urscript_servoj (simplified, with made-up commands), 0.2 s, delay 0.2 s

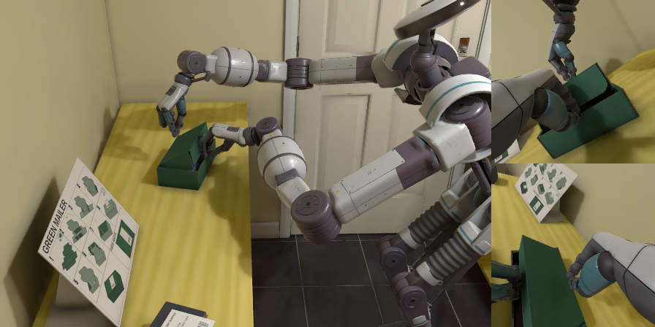R joints 94 42 -47 75 78 -72 -10, 902 -278 948, -6 12 -99, 83 56 1, 0, tips 18 51 151, 28 65 156, 9 55 85. L joints 92 14 -82 102 -7 -71 77, 786 -219 888, 57 -16 -81, -78 22 -59, 0, tips 22 -51 152, 30 -66 155, 6 -63 154. Torso joints 392. Base. Camera 765 1513 1902, -5 -85 -52, -100 7 -1
right: servoj([1.6419, 0.7370, -0.8216, 1.3150, 1.3671, -1.2483, -0.1753])
right: rq_move(255)
right: set_thumb([0.018, 0.051, 0.151])
right: set_index([0.028, 0.065, 0.156])
right: set_middle([0.009, 0.055, 0.085])
left: servoj([1.6015, 0.2511, -1.4236, 1.7741, -0.1178, -1.2401, 1.3428])
left: rq_move(255)
left: set_thumb([0.022, -0.051, 0.152])
left: set_index([0.030, -0.066, 0.155])
left: set_middle([0.006, -0.063, 0.154])
set_torso([0.392])
set_base([0.000, 0.000, 0.0000])

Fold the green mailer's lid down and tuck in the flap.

right: servoj([1.5983, 0.7951, -0.8104, 1.4544, 1.3706, -1.2556, -0.0930])
right: set_thumb([0.020, 0.068, 0.143])
right: set_index([0.031, 0.047, 0.147])
right: set_middle([0.009, 0.055, 0.081])
left: servoj([1.6003, 0.2497, -1.4239, 1.7696, -0.1136, -1.2369, 1.3430])
left: set_thumb([0.023, -0.053, 0.152])
left: set_index([0.030, -0.063, 0.154])
left: set_middle([0.005, -0.063, 0.154])
set_base([0.000, 0.000, -0.0002])
